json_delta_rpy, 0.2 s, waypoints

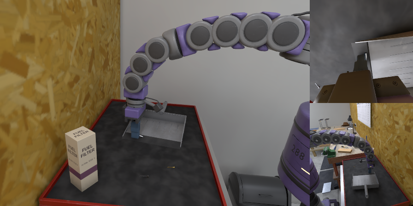R 677 -211 18, -1 0 -100, -34 -94 0, 0. Camera 703 461 427, -13 -92 -38, -99 11 6

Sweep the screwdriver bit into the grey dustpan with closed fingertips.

{"arm": {"position": {"x": -4.5, "y": -12.7, "z": 1.9}, "rotation": {"roll": 0.0, "pitch": 0.0, "yaw": -0.1}}}
